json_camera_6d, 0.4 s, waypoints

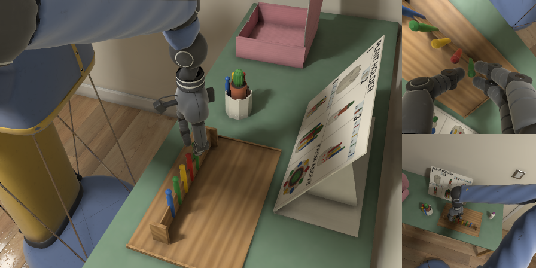R -14 22 965, 4 71 70, -30 -66 69, 14, tips 0 -19 177, 15 18 178, -15 17 178. Camera 806, -5 -71 -70
{"arm": {"position": [-0.014, 0.022, 0.965], "rotation": [-0.954, 0.236, -0.183, -0.295, -0.661, 0.690], "gripper": 0.014, "thumb": [0.000, -0.019, 0.177], "index": [0.015, 0.018, 0.178], "middle": [-0.015, 0.017, 0.178]}}

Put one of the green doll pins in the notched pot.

{"arm": {"position": [-0.013, 0.022, 0.966], "rotation": [-0.954, 0.237, -0.181, -0.296, -0.660, 0.690], "gripper": 0.000, "thumb": [0.000, -0.010, 0.176], "index": [0.015, 0.010, 0.178], "middle": [-0.015, 0.009, 0.178]}}
